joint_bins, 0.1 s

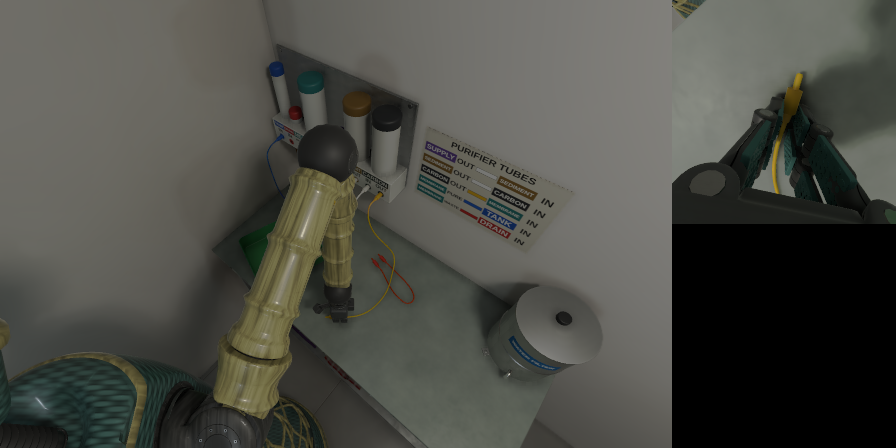R joints 123 23 -17 133 -19 12 -95, 420 -408 19, 0 3 -100, 100 -7 0, 13. Torso joints 790. Base. Camera 18 -454 1174, 57 3 -82, -5 -100 -7

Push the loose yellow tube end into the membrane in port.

133 126 127 130 130 125 131 0 128 128 128 128
